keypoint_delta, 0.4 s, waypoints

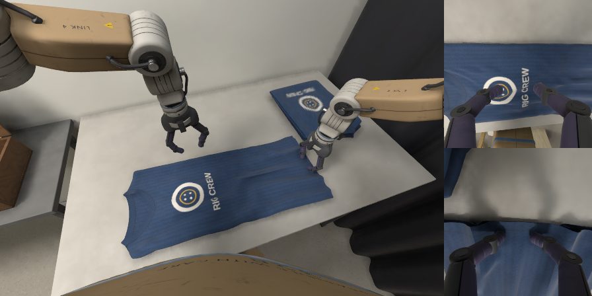R 317 597 361, 0 100 1, 30 0 -95, 34, tips 0 -26 146, 0 25 146. L -95 453 328, 10 99 -2, 95 -9 30, 44, tips 0 31 146, 0 -30 147. Base. Head 0 54. Camera 615, 0 81 58, 100 0 0

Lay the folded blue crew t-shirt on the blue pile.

R498461498498500511502501491t500495500i500505500 L500500500504500501496500499t500500500i500499500 B500500500
